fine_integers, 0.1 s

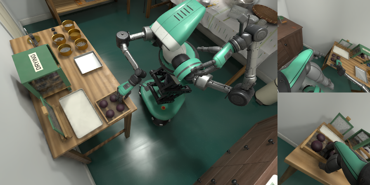R 549 147 20, 21 4 -98, 96 20 21, 22, tips 15 28 124, 24 66 125, 7 66 126, -10 40 66, -21 39 60. L 244 286 432, 46 -63 -63, -65 -72 24, 96, tips 15 12 123, 21 -106 124, 4 -106 125, -13 -107 122, -28 -104 102. Base. Camera 699 576 891, -27 -43 -86, -91 41 8
54922,14673,1972,18900,23264,2444,2212,1491,2842,12434,2390,6553,12523,658,6555,12571,-973,4038,6576,-2140,3911,5968,24393,28593,43236,23370,-7602,9434,9600,1503,1197,12309,2111,-10565,12424,395,-10618,12530,-1256,-10691,12154,-2816,-10440,10221,0,0,0

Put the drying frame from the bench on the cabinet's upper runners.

54939,14676,1997,18900,23266,2446,1276,1491,3342,12434,2390,6053,12523,658,5955,12471,-977,4052,6570,-2150,3917,5969,24400,28600,43230,23369,-7602,9432,9600,1502,1196,12309,2112,-10563,12425,394,-10616,12531,-1257,-10692,12153,-2816,-10438,10222,0,5,-2
